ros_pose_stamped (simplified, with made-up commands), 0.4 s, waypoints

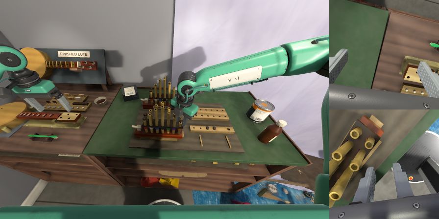R 481 -82 1108, 0 0 -100, -70 -72 0, 28. L 481 467 1201, 0 0 -100, 0 100 0, 110. Base. Camera 137 1 1526, 72 0 -70, -1 -100 0
right_pose: {position: {x: 0.4814, y: -0.0816, z: 1.1083}, orientation: {x: -0.927, y: 0.376, z: 0.002, w: 0.000}}
right_gripper: {position: 0.0280}
left_pose: {position: {x: 0.4806, y: 0.4672, z: 1.2006}, orientation: {x: 0.000, y: -1.000, z: 0.001, w: 0.001}}
left_gripper: {position: 0.1100}
base: {forward: 0.0000, left: 0.0000, turn_left: 0.000}

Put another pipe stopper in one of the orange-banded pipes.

right_pose: {position: {x: 0.5335, y: -0.2045, z: 1.0383}, orientation: {x: -0.925, y: 0.381, z: 0.001, w: -0.002}}
left_pose: {position: {x: 0.4807, y: 0.4672, z: 1.2006}, orientation: {x: 0.000, y: -1.000, z: 0.000, w: 0.000}}
base: {forward: 0.0000, left: -0.0001, turn_left: 0.000}
